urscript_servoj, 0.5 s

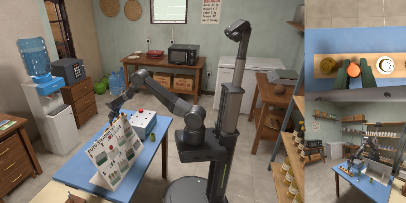R joints 29 68 58 7 28 166, 681 -397 84, 41 -15 -90, -35 -94 0, 17. Torso joints 515. Base. Camera 368 1012 998, -3 -88 -47, -100 6 -4
servoj([0.5001, 1.1818, 1.0163, 0.1293, 0.4952, 2.9008])
rq_move(216)
set_torso([0.515])
set_base([0.000, 0.000, 0.0000])

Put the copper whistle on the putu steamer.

servoj([0.5283, 1.0834, 1.0516, 0.2600, 0.5895, 2.6224])
rq_move(255)
